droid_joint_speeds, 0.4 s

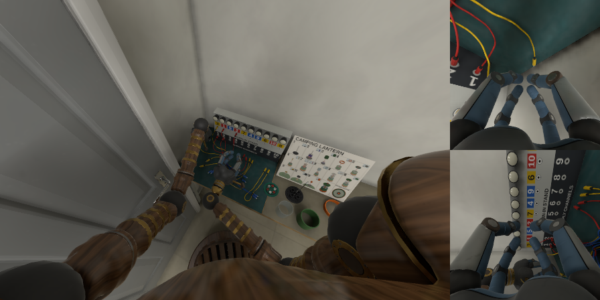R joints -13 -14 -25 105 -95 -74 -47, 562 -154 216, 80 -59 -1, 42 57 -70, 35, tips 0 -27 179, 28 0 179, 0 27 179, -27 0 179. L joints -16 28 -7 74 -11 -79 -13, 831 27 112, 46 7 -88, -73 60 -33, 19, tips 0 19 179, 19 0 178, 0 -19 179, -19 0 178. Torso joints 511. Base. Head -10 54. Camera 107 -13 945, 57 -11 -81, -18 -98 0

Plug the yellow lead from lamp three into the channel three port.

[0.00, 0.00, 0.00, 0.00, 0.00, 0.00, 0.00, 0.82, 0.000, 0.000, 0.000, 0.000, 0.000, 0.000, 0.000, 0.000, 0.000, 0.000, 0.000, 0.000, 0.08, 0.06, 0.03, -0.30, 0.00, 0.25, 0.00, 0.91, 0.000, 0.000, 0.000, 0.000, 0.000, 0.000, 0.000, 0.000, 0.000, 0.000, 0.000, 0.000, 0.000, 0.000, 0.000, 0.000, 0.00, 0.00]
